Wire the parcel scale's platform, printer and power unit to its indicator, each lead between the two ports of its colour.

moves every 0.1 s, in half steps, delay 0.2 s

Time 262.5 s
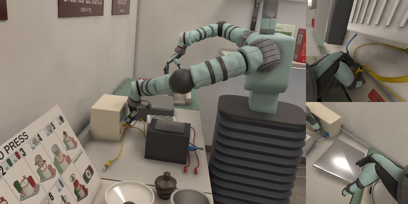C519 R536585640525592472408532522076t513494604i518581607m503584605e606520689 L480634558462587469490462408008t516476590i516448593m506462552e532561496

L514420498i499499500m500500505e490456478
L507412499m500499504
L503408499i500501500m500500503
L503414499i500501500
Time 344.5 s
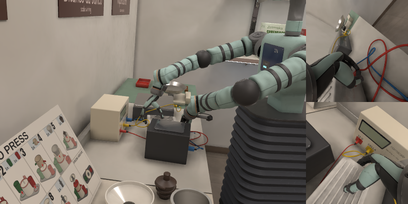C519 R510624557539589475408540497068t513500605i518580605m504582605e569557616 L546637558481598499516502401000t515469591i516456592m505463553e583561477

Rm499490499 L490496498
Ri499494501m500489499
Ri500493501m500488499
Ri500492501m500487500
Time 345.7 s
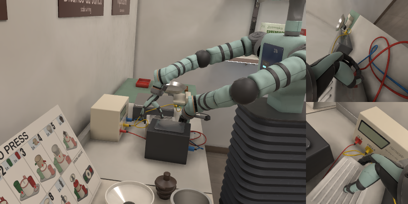C519 R510624557538589475408539498072t513500605i518584605m503584605e569557617 L543637558481598499516502401000t516469590i516456592m505462553e583560478

Ri499482501m500476499
Ri500481501m500475498
Ri500480501m500474498
Ri500479501m500473497 L492492494
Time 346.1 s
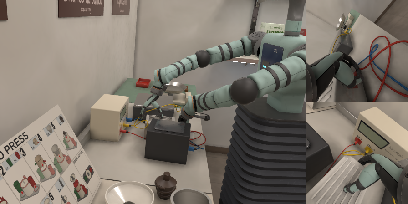C519 R510624557538589475408539498072t513500605i518584604m503585605e569557618 L543637558481598498517502401000t516469590i516456592m505462553e583560478

R519500495i499478501m500473497 L490492489
R518500495i499477501m501472497 L486492487
Ri499476501m501471497 L483492488
Ri500475501m501470496
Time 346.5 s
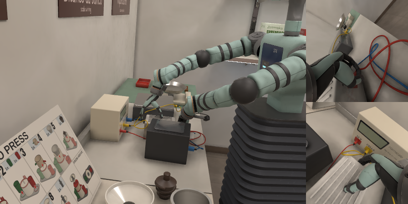C519 R509624557538589475408539498071t513500605i518584604m503584605e569557618 L542637557481598499517502401000t516469590i517456592m505462553e583560477

Ri500474501 L484492493
Ri499473501m500469496
Ri499472500m500468495
Rm500467495
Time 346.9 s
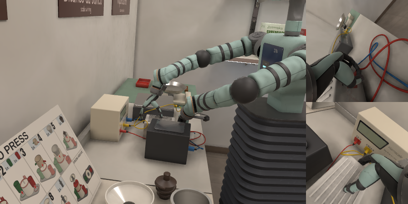C519 R509624557538589475408538498071t513500605i518584604m504584605e569557617 L542637556481598499517502401000t517469590i517456592m505462553e582559477

Ri500471500m501466495
Ri500470499m501466494
R525502493i499469499m501466494 L491488496
R523504493i499469499m500466494 L489488491
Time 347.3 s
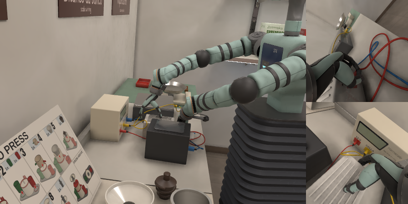C519 R508623557537590475407538498070t513500605i518583605m504583605e569557617 L541638556481598498517502401000t517469590i517456592m505462553e582559477

R521504492i499469499 L488488488
hold
Ri499470498 L487488494
Ri499470498m501469493
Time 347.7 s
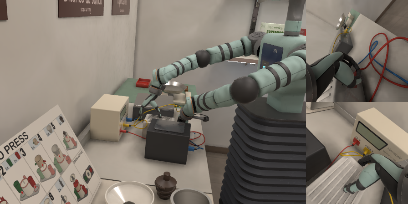C519 R508623558537590475407538498067t513500605i518580605m503579605e569557616 L541637555481598498517502401000t516469590i517456592m505462553e583559476

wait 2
Ri500469498
hold
L487488494
L484488491
